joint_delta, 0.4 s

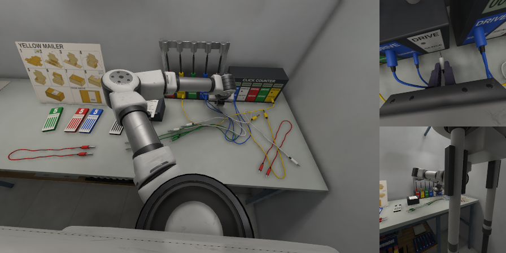R joints -40 98 103 110 117 65 101, 808 -110 42, 50 -1 -87, -1 -100 1, 9. Torso joints 603. Base. Head 4 54. Camera 243 5 585, 59 4 -81, 6 -100 0

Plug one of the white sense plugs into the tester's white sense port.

R501497503499504498498491 B500500500 E499500
